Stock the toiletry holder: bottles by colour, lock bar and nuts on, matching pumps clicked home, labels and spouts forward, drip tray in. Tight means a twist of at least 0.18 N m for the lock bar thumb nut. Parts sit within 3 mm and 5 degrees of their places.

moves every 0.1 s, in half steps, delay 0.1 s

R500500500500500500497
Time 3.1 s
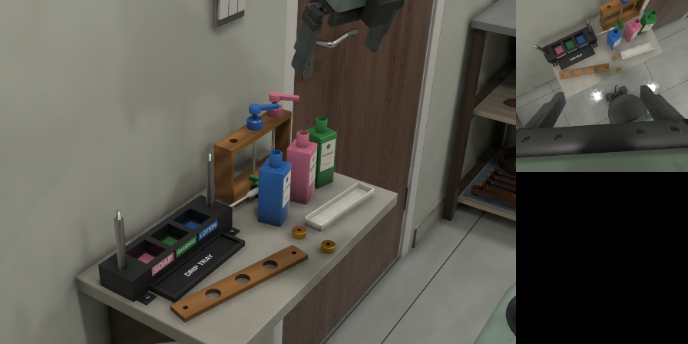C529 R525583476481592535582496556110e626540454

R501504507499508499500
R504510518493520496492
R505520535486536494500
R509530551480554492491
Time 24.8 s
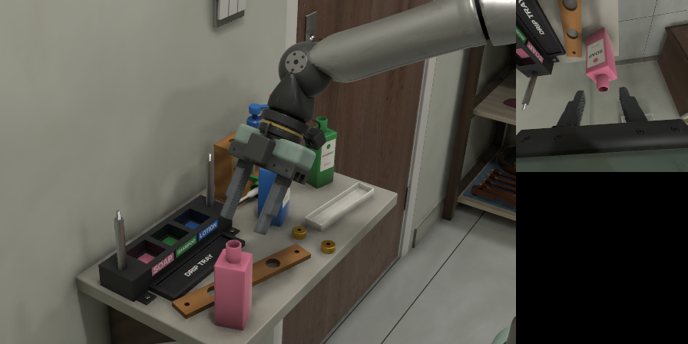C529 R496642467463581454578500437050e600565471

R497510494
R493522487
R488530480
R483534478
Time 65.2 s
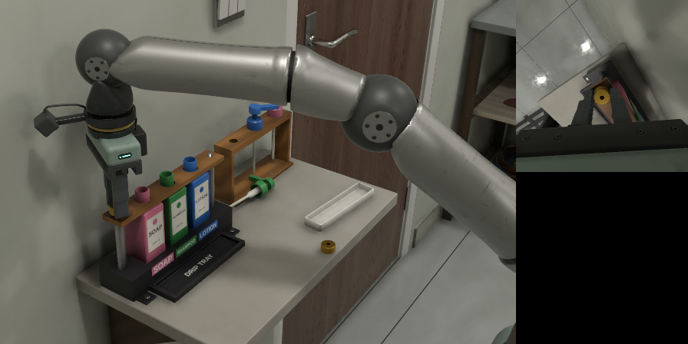C529 R450644480499600500458500591024e540598467

R500504500500406500500
R500500500500388500500
R500500497500384500500
R500500500500384500500
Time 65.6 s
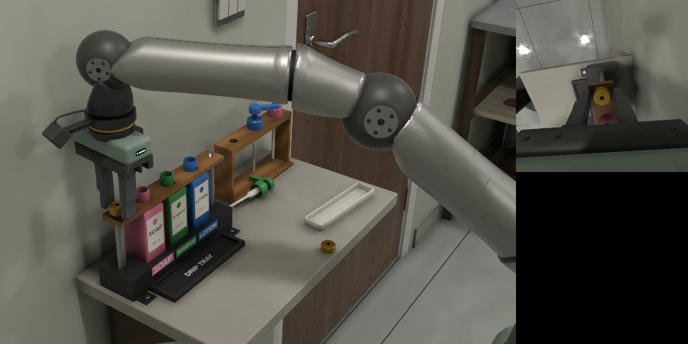C529 R450645480499600500422500563034e540598470

R501500501501384501500
R500500500501384501500
R500500500501386499500
R500500500501386499500
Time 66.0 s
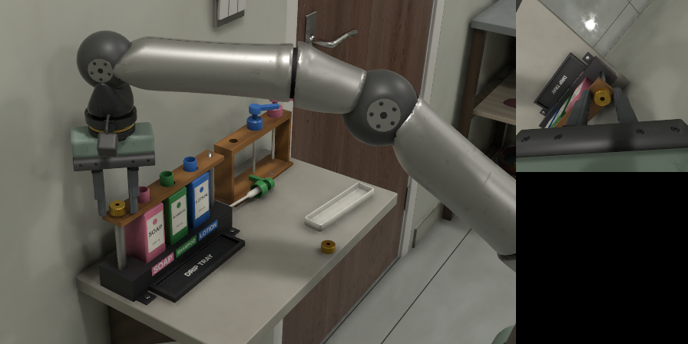C529 R451645480499600500402499480034e540598473

R500500500500384500500
R500498500500384500500e500506520
R500502500500384500500
R500500500500384500500
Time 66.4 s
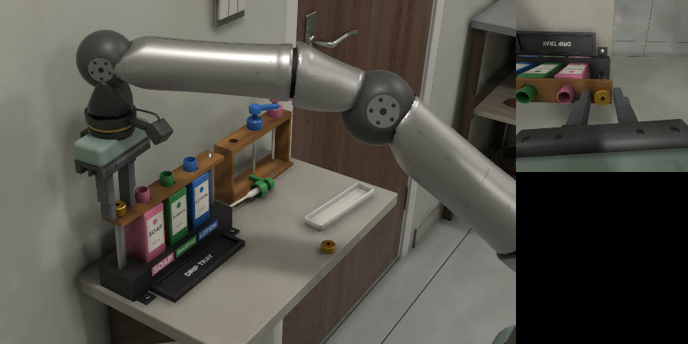C529 R451645480500600500463500407034e540600476

R500500500500384500500
R500500500500384500500
R500500500501384501500
R499500499501384501500
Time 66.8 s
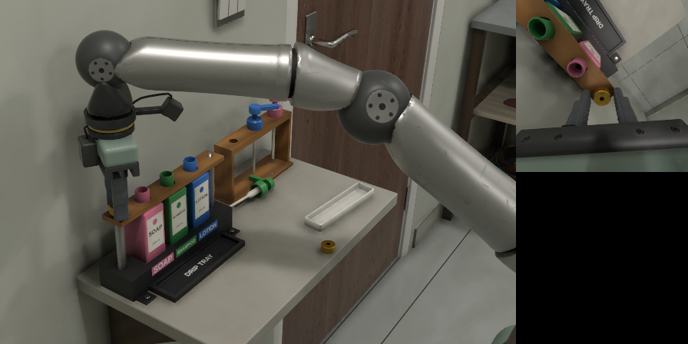C529 R451645480500600499548500412034e540601479

R500500500501384499500
R500500500501384499500
R500500500500392500500
R500500500500434500500
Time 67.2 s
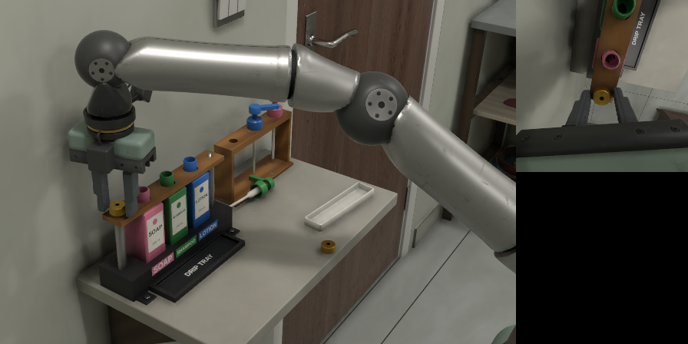C529 R450645480500600500595500470034e539602480

R500500500500486500484
R500500500500546500500e504500501
R501498501500592500500
R501498501500612500500
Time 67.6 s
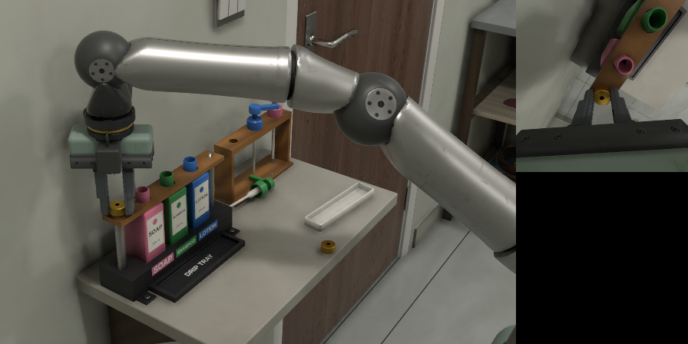C529 R450645480500600500600500495024e539603481

R501498501500616500492
R501500501500618500500
R501500501500618500500
R501500501500618500500
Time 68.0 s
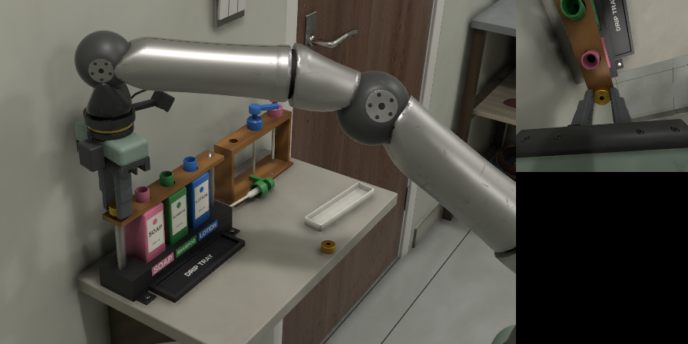C529 R450645480500600500562500421024e540601479

R503500500500618500500
R503500500500616500500e501496493
R503500500499616499500
R503500500499618499500
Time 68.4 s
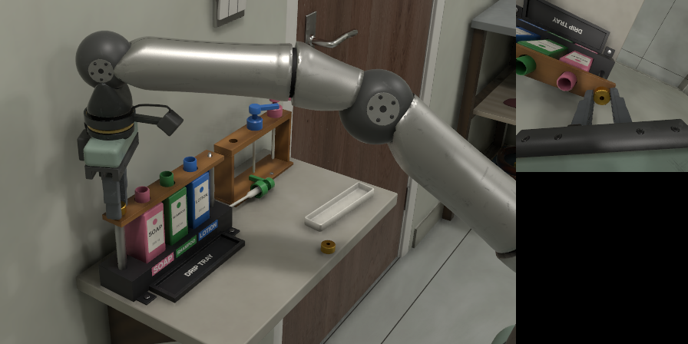C529 R450645480499600500478500402024e540600476

R501500499500618500500
R501500499500618500500
R501500499499618499500
R501500499497616500500
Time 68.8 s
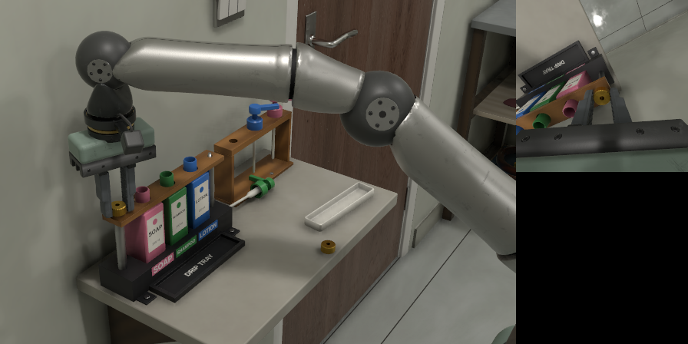C529 R450645480499600501411500455024e540599473

R501500499499616501500
R501500499500616500500
R501500499500616500500
R500500497500616500500
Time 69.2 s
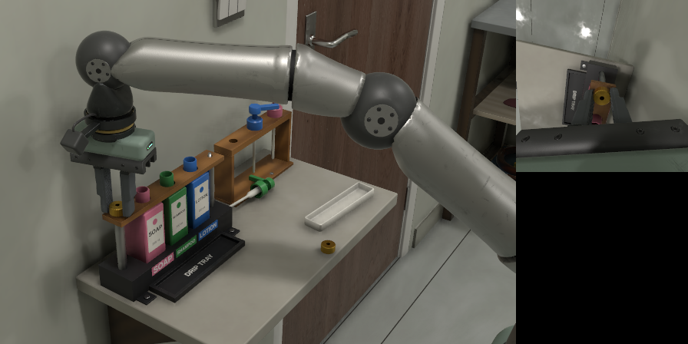C529 R450645480500600500408500540024e540598470

R499500499500608500500e500498494
R499500499499568501500
hold
R500500500500504500500
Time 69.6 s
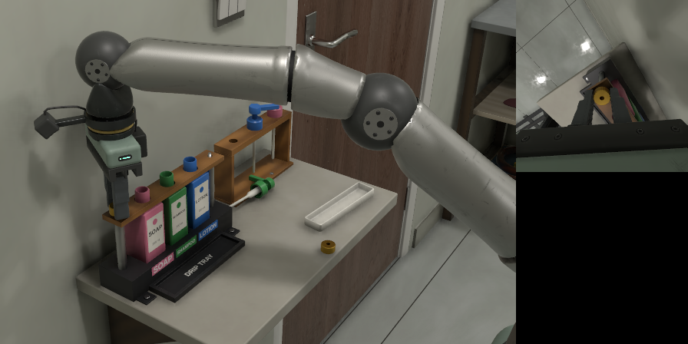C529 R451645480500600500458500591024e540598469

hold
hold
R499498499500450500510
R499498499500402500500
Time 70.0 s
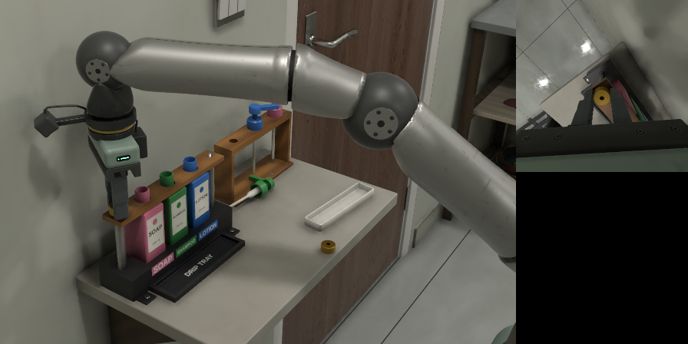C529 R451645480500600500460500592023e540598469

R500500500500384500500
R501500501500384500500
R500500500500384500500
R501500501501384499500
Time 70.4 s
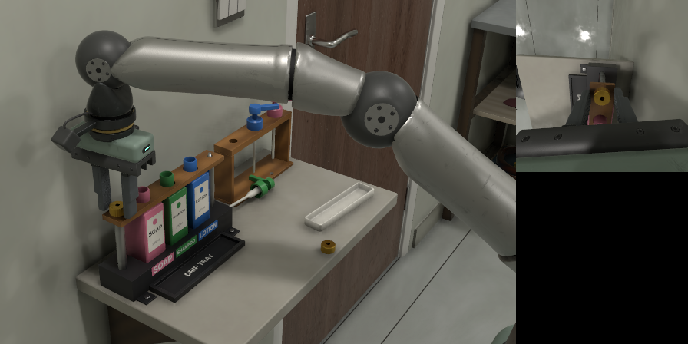C529 R450645480499600500406500535033e540598471

R500500500503384500500
R500498500500384500500
R500498500500384500500
R500500500500384500500
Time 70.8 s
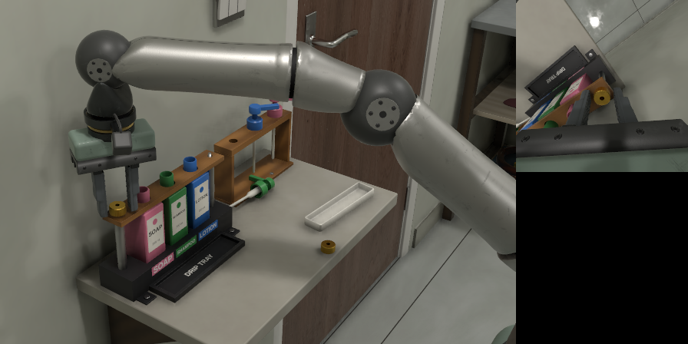C529 R451644480500600500414500449033e540599473

R500498500500386500500
R499500501500386500500e499510518
R500500500500384500500
R501500501500384500500
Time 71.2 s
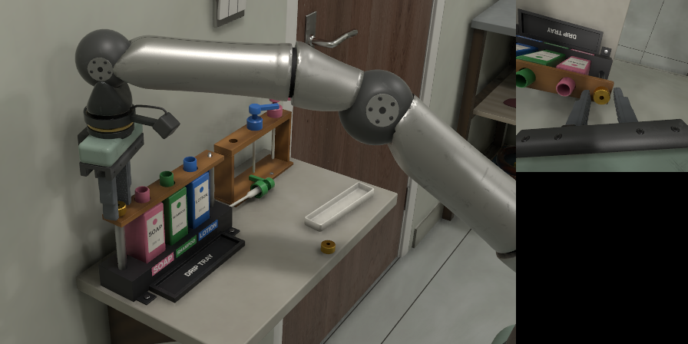C529 R450644480499600500484500401033e540600476

R500500500501384501500
R500500500501384501500
R501498499501384499500
R500500500501384499500
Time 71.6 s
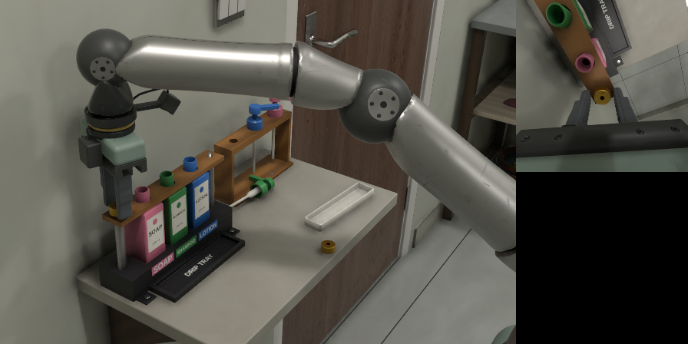C529 R450644480499600500557500418033e540601479

R499500501500384500500
R500500500500392500500
R500500500500434500500
R500500500500484500484
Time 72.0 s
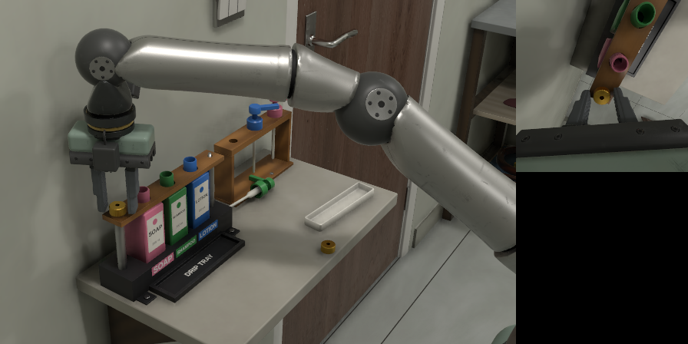C529 R450644480500600500600500500033e539602481

R500500500500546500500e501500501
R501500499500594500500
R500500500500612500500
R500500500500616500493
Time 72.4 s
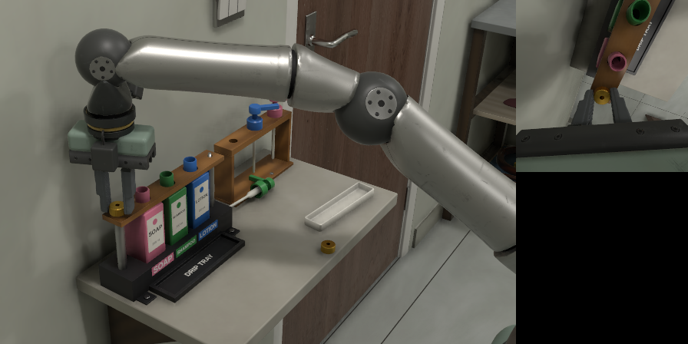C529 R450644480500600500597500475024e540602481

R500500500500616500500
R500500500500616500500
R500500500500616500500
R500500500500616500500
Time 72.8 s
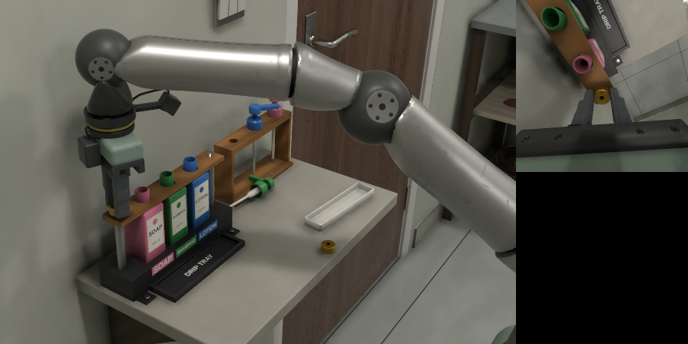C529 R451644480500600500542500409024e540601478

R500500500500616500500
R500500500500616500500e500498494
R500500500499616501500
R500500500499616501500
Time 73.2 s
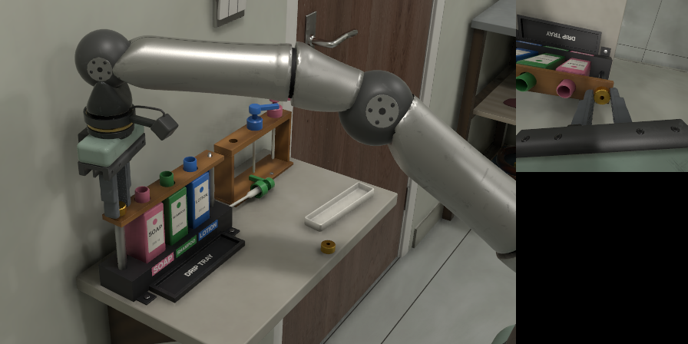C529 R451644480500600500457500410024e540600475

R500500500500616500500
R500500500500616500500
R500500500499616501500
R500500500499616501500
